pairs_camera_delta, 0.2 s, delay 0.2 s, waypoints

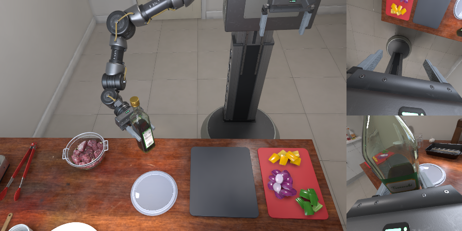R -109 67 1014, 70 65 -29, -70 57 -42, 61. L 341 -266 812, 8 65 76, -99 0 10, 110. Camera 963, -8 -65 -76

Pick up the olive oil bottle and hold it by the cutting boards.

R: position x=+0 y=-1 z=-2 rotation rx=-0.2 ry=+0.1 rz=+0.3 grip=-10 | L: position x=+1 y=-1 z=+0
